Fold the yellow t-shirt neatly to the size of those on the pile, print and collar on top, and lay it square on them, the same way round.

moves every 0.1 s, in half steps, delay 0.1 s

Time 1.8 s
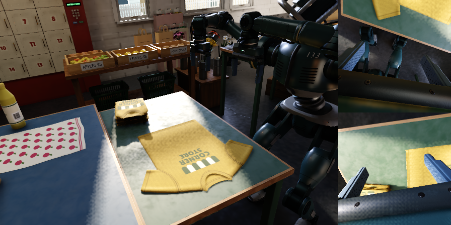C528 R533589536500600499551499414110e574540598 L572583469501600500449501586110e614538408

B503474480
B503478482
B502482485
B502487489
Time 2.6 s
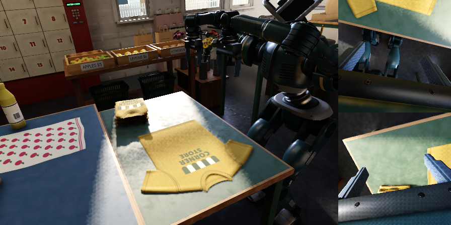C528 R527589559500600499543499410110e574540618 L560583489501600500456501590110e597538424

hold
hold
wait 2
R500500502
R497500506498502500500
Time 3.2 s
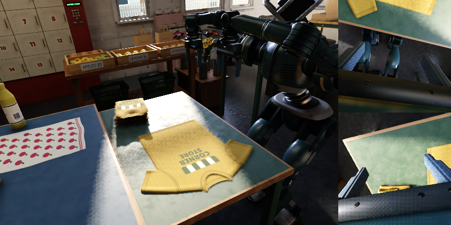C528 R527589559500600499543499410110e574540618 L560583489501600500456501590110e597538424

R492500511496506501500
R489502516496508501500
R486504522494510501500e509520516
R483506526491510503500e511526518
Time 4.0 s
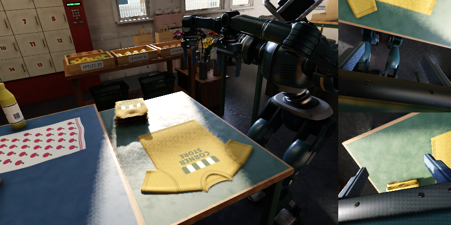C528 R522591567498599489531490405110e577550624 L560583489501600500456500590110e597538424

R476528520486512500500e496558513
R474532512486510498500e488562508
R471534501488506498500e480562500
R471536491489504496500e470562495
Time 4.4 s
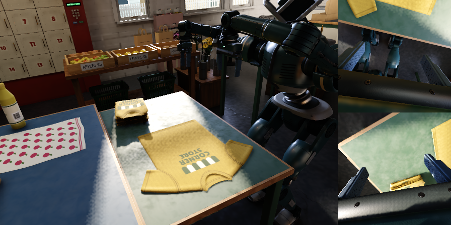C528 R516598571498597478522479405110e575563627 L560583489501600500456501590110e597538424

R469534480490502496500e466562486
R469532470492500497500e459554479 Le500498502
R468530460494496497500e454546472
R466522449498492500500e449534465
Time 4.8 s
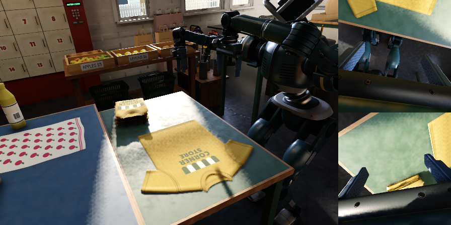C528 R509606566501596471521471406110e568576624 L560583489501600500456501590110e597538424

R467516444500492502500e450524461
R468508440504490503500e447514454
R470502440508488503500e446502450
R470494438509488506500e452496451
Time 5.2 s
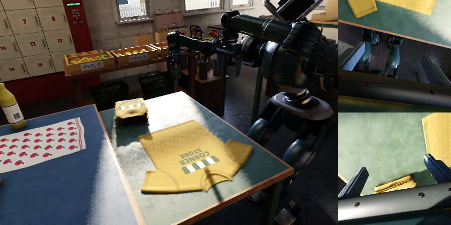C528 R502609553503596473528473408110e557582615 L560583489501600500456501590110e597538424

R472488440509490508500e454490449
R475484445510490510500e460480452
R478480451512492510500e465474455
R481476458512492512500e469472458
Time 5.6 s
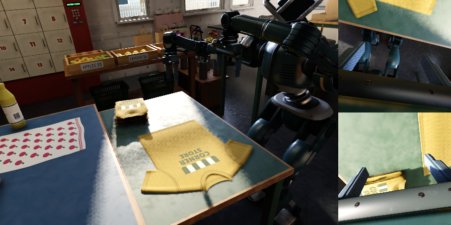C528 R496606541499598481537483409110e546580604 L560583489501600500456501590110e597538424

R482476464512494512500e474474463
R485476469512494510500e482472464
R488478476511496508500e485474471
R489482482509498508500e490478478
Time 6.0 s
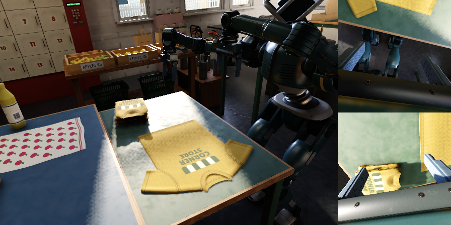C528 R492602534492599489542493409110e540574595 L560583489501600500456501590110e597538424

R492486486505498507500
R495492493503498505500
R498496498
hold
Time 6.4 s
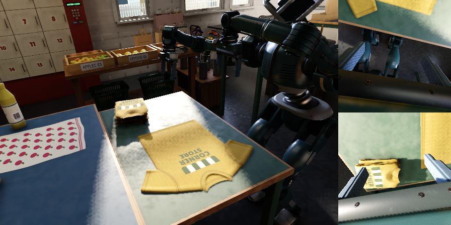C528 R491598531488599494543500410110e539570591 L560583489501600500456501590110e597538424

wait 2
R502504498500496500500 L499506494500496500500
R503508494500492500496 L498512486500492500496
R506512491502488500500 L498516479500486500500
R508518487502482498492 L497522473500482500492
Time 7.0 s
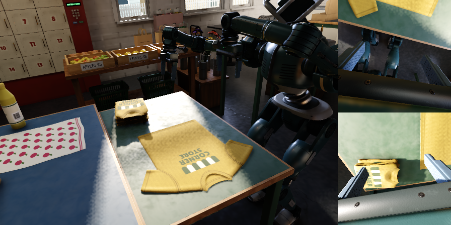C528 R491599530488599494546500411110e539571591 L560585487501600500454501589109e598539423

R511522486502478498500 L498528465500478500500
R513524484502474500494 L497532459500474500495
R514526480502470500500 L494536452500472500500
R514530478504468499495 L493542448500468500495
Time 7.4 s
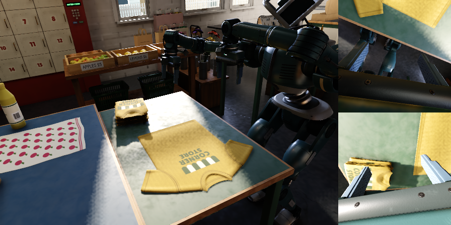C528 R493603527489599493560501420096e538572591 L559590480501600500440500580096e600541417

R514532478504468499500 L495542448500468500500
R516532478502468498495 L495540448500468500495
R516530478502468498500 L495542448500466500500
R516530478504466499495 L493544446500466500494e520512469
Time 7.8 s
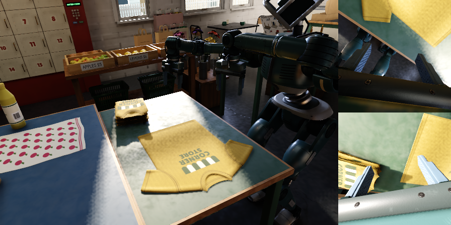C528 R497610522492599493578502437086e537575589 L558599468501600500422501563086e604546409

R516530480504468499500 L495542446500468500500
R516532478502468498494 L495540446500468500495
R514532478502466498500 L495542446500468500500
R514532480502466498495 L493542448500466502495
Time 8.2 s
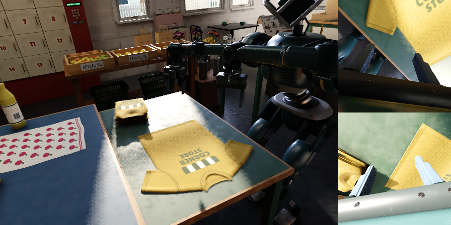C528 R500617518494600494591503459074e536577587 L557609457501600500409501541075e608549402

R516530478502468500500 L495542448500466500500
R516530478502468500495e495504485 L495542446500468500495
R514530478504466499500 L495542446498468500500
R514530480504468499495 L495542448498468500494
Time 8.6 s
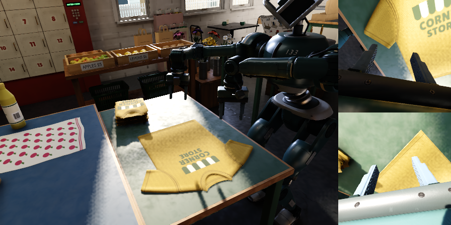C528 R504624513496600495599503484064e536580584 L556618445500600501401500516065e612554396

R516532480502468498500 L495542448500468500500
R516532480502466498494 L495542446500466502495
R514530478502468500500 L495540446500466502500
R514530478502468500496 L495540448500468500496
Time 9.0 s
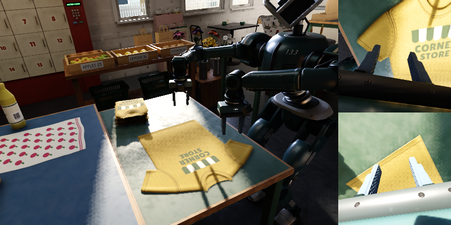C528 R506630509498600497600502506055e535582580 L555627435501600500400501494055e616559392

R513530482504470499500 L494538450500470500500
R513528482504472499497 L496536455500472500497
R511520486502478500500 L496530463500478500500
R508516487500482500500 L497524471500482500500e505504497
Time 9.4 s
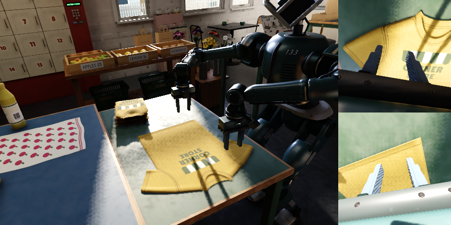C528 R510638504499600499595501532046e534585576 L554636422500600500405500468047e619563389

R506514491500486498500 L498518479500486500500
R505510495502490498500 L497512483500490502500
R503504496500494500500
L500502498498498500500
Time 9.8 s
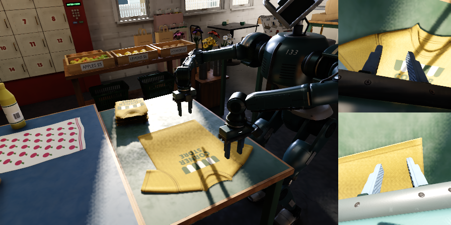C528 R511641502500600500590500543046e533586574 L553641417500600500410500457047e619565388

hold
L500498500500500500500
R500502500 L500500500
R500510502 L500510500
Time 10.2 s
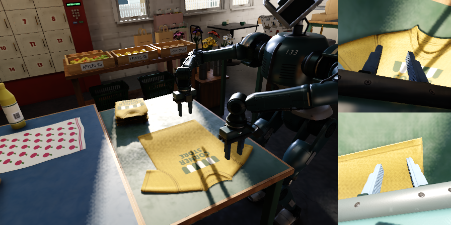C528 R511641502500600500590500544046e533586574 L553641417500600500410500457047e619565389

R500520502 L500520500
R502528502 L500528500
R502532502 L500532500
R501536504e502508502 L502536500
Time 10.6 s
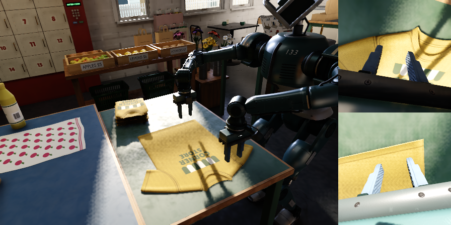C528 R512645502500600500590500543046e534588574 L553644417500600500410500457047e619566389

R499534504 L500534498
R499528504 L500530498
R502522502 L500524500
R502512500
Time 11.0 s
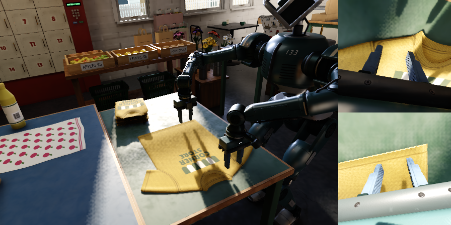C528 R512652503500600500590500544046e534590575 L553652417500600500410500457047e618570389

R500504500 L502504500
hold
L500500500
R500500500
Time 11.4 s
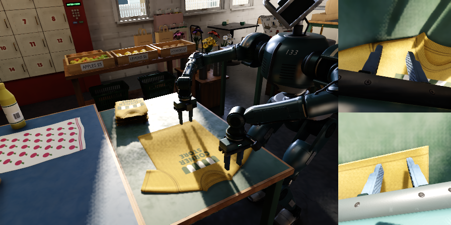C528 R512654503500600500590500544046e534591575 L553654417500600500410500457047e618571389

R500502500 L500502500
R500506500 L500506500
R500508500 L500508500
R500508500 L500506500
R500508500 L500506500
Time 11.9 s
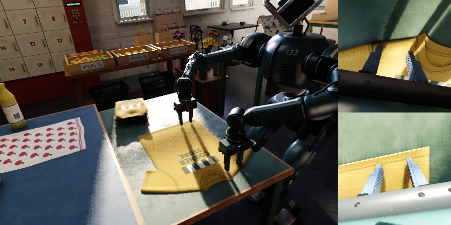C528 R512655503500600500590500544046e534591575 L553655417500600500410500457047e617572389

R500506500 L500506500
R500506500 L500506500
R500508500 L500506500500500500497
R500508500500500500497 L500508500
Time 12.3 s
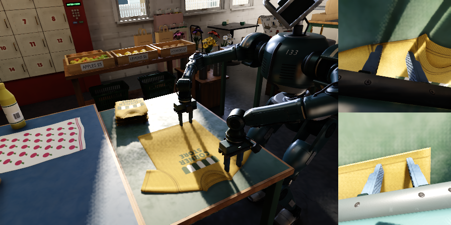C528 R512656503500600500590500544046e535592575 L553656417500600500410500457046e617572389

R500508500500500500509
hold
R500508500500500500504 L500508500500500500497
hold
L500508498500500500497
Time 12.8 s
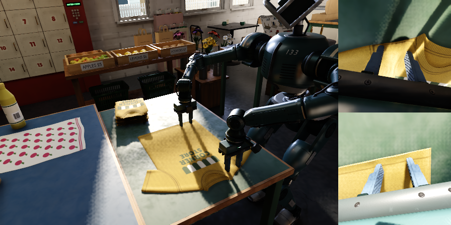C528 R512657503500600500590500544046e535592574 L553656417500600500410500457041e617572389

hold
R500506500500502500505 L500506500500500500497
hold
L500508498
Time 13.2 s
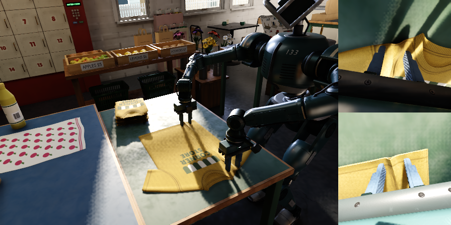C528 R512657503500600500590501543036e535592574 L553656417500600500410500457036e617572389

hold
R500508500500500500495 L500506498500500498495
hold
L502508500
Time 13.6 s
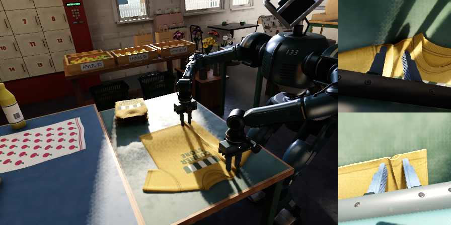C528 R512657503499600499590501543031e535592574 L553656417500600500410500457031e617572389

hold
R500506500502500498496 L502508500500500500496
hold
R500506502500500500497
R500508502
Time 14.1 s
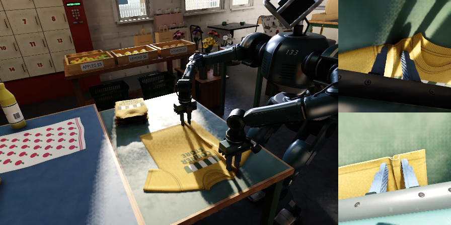C528 R512657503500600500590500543028e535592574 L553656417500600500410500457028e617572389

R500508502500500500497 L500506500500500500495
hold
L500508498
hold
R500506502500500500496 L500508498498500498495
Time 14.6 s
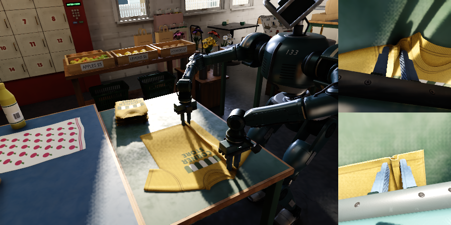C528 R512657503500600500590501543022e535592574 L553656417499600500410500457023e617572389

hold
R500508500 L502508500
L502508500500500500500
R500508502500500498495 L502506500500500500495
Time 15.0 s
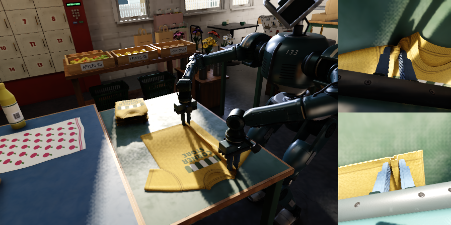C528 R512657503499600499590501543019e535592574 L553656417500600500410500457018e617572389

hold
L500508498
R500508502502500500500
R500508502502500500495 L500508498500500498496
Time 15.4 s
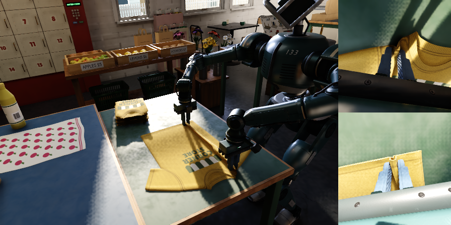C528 R512657503500600499590500543015e535592574 L553656417500600500410500457014e617572389

hold
R500506502500500500497 L502508500500500500497
hold
R500508502
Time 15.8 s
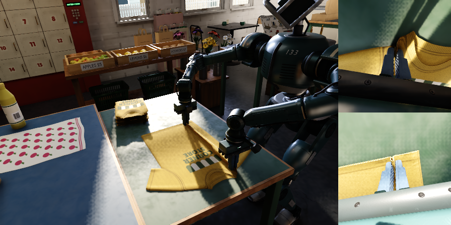C528 R512657503499600500590501543006e535592574 L553656417499600500410499457006e617572389

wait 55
R500502502 L500502498
R498496502 L500496498500500498500
R496486499 L499486496
R496476499500500498500 L495476495
R494466497500500498495 L493468495
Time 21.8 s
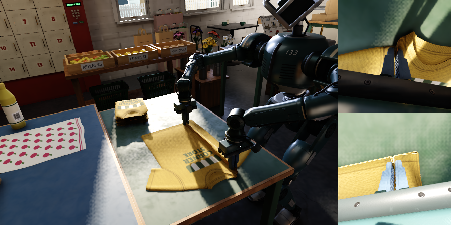C528 R511655503500600500590500543005e534592574 L553654416500600500410500457005e617572389

R490462496 L493462493
R490460496 L493460493
R490460498502500500500 L491460494
R489458496 L489460496500500498500
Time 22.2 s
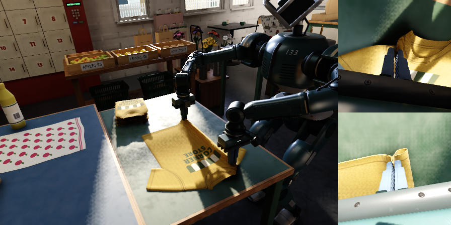C528 R510648502501600500590500543004e534589573 L552648415500600500410500457005e618569389

R489460494 L489462496
R489462496 L489460494
R487460494 L489460494
R487462494 L487462496
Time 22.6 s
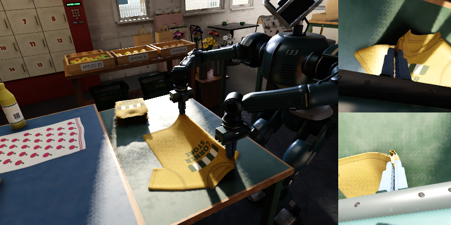C528 R507638501500600501590499543004e533585572 L549638414501600500410501457005e618565390

R487462494 L485462493
R487462494 L485464493
R485462493e496476487 L485464493
R483464491 L483464491
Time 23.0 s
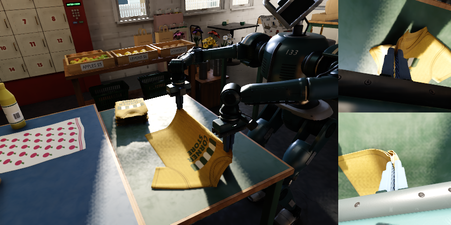C528 R504630500500600501590499543004e532582569 L546629413501600500410501457005e616562391

R481464491 L483466491
R479466490 L481466491
R479468490 L479466490
R481470491 L481472491
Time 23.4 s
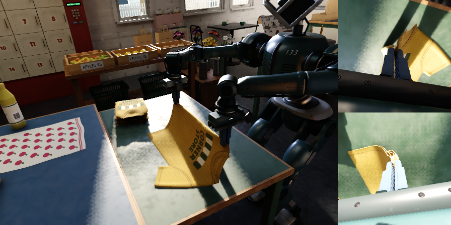C528 R500622498501600501590499543004e531577565 L542621411501600500410501457005e614559393

R485476493 L485478493
R489484494 L489482494
R492488497 L492488497
R496494497
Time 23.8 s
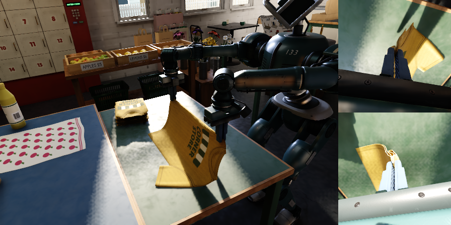C528 R497616496500600501590499543004e531574561 L538616409501600500410501457005e612558395

R498498500
hold
hold
hold
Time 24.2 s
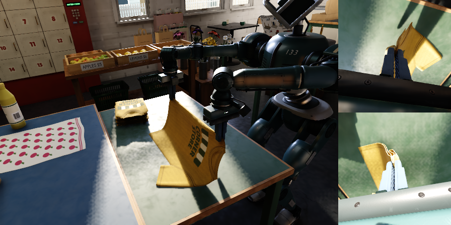C528 R496615496500600501590499543004e531574560 L538615409501600500410501457005e611558396

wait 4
R504504503 L504502501500500502500
R508508503498500502500 L508506503e511494494
R511510506497500504500 L511510506497500504500
R515512509497500506500 L515512507497500506500
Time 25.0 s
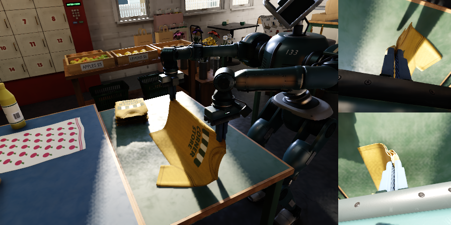C528 R497616496500600501590500543004e531574562 L538616409500600500410500457005e613557395

R521516510497500506500 L519516507497500506500
R525520510497500508500 L524520512497500506500
R526524515497500508500 L528524515497500508500
R530526515497500508500 L530526515496500510500
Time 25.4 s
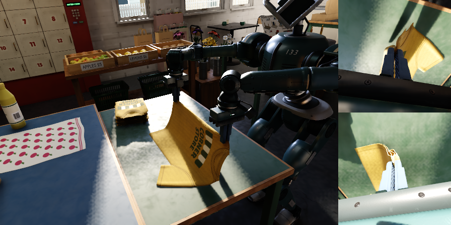C528 R501620498495600498590506543004e532577568 L543620411496600497410495457005e617557391

R532528516496500510500 L532528514494500509500
R532528516496500510500 L530526513494500509500
R532528516496500510500e510508536 L530526515496500510500
R530526515494500509500e510504534 L532528516496500510500
